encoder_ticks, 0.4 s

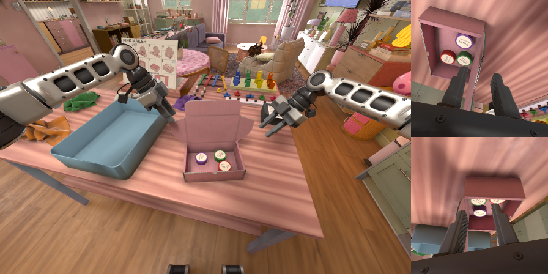R joints 77 51 -80 75 113 -78 -88, 511 -230 968, -5 53 -84, -95 -28 -13, 34. L joints 82 38 -76 80 101 -80 -46, 529 125 1020, 2 -44 -90, 100 6 -1, 34. Torso joints 443. Base. Head 0 45. Camera 121 0 1319, 71 0 -71, 0 -100 0
2926,2625,1142,2906,3336,1155,1042,34,2983,2475,1189,2956,3198,1134,1530,34,443,0,0,2048,2048,2561

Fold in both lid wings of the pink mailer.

2912,2552,1184,2727,3443,1119,1106,34,2984,2475,1189,2957,3198,1134,1530,34,443,0,0,2048,2049,2561
